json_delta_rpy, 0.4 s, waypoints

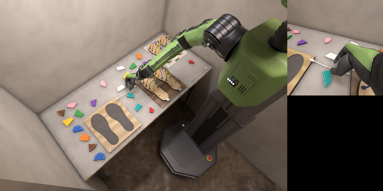R 308 -498 58, 40 19 -90, 16 -98 -13, 10, tips 15 29 124, 15 65 125, 6 43 74, -10 41 66. Base. Camera 588 102 1105, -28 -41 -87, -84 55 1

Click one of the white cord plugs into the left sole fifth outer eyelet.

{"arm": {"position": {"x": 45.1, "y": -3.4, "z": -4.4}, "rotation": {"roll": 7.0, "pitch": -13.3, "yaw": -2.1}, "grip": 0.03, "thumb": {"thumb_x": -0.4, "thumb_y": 3.7, "thumb_z": -0.6}, "index": {"index_x": 0.0, "index_y": -4.0, "index_z": -0.1}, "middle": {"middle_x": -0.6, "middle_y": 0.1, "middle_z": 0.5}, "ring": {"ring_x": 0.0, "ring_y": -0.1, "ring_z": 0.6}}}
